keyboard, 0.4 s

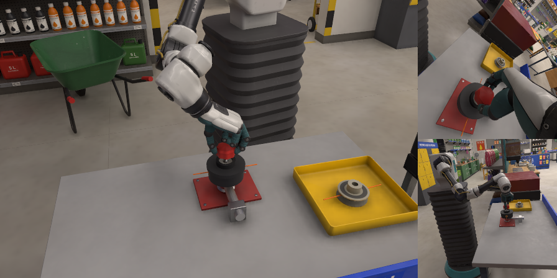R 24 498 688, 0 100 0, 99 0 13, 37, tips 15 20 124, 23 73 125, 5 72 125, -10 43 56, -22 42 51. Base. Camera 638, -2 56 83, 100 3 0

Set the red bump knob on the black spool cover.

> f8 x15
